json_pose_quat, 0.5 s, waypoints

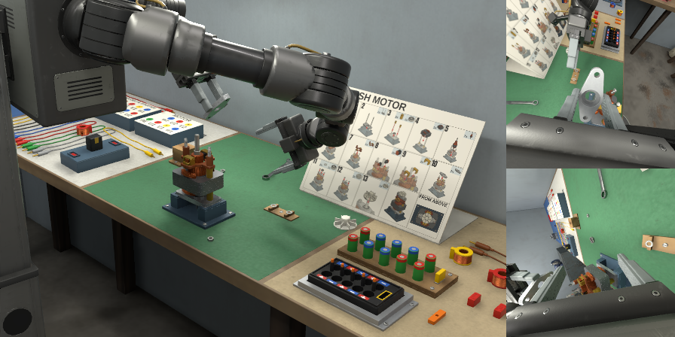R 534 -133 1037, -19 84 -52, 14 -50 -86, 96. L 451 -18 1142, 10 -69 -71, -99 -16 2, 41. Base. Camera -483 -1360 1678, 57 72 -40, 79 -61 1
{"right": {"position": [0.534, -0.133, 1.037], "rotation": [0.489, -0.864, -0.106, 0.049], "gripper": 0.096}, "left": {"position": [0.451, -0.018, 1.142], "rotation": [0.252, 0.708, -0.597, 0.282], "gripper": 0.041}, "base": [0.000, 0.000, 0.000]}

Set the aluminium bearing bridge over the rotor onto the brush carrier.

{"right": {"position": [0.539, -0.200, 0.992], "rotation": [0.188, -0.978, -0.088, 0.016], "gripper": 0.027}, "left": {"position": [0.396, -0.039, 1.142], "rotation": [0.052, 0.758, -0.647, 0.061], "gripper": 0.035}}
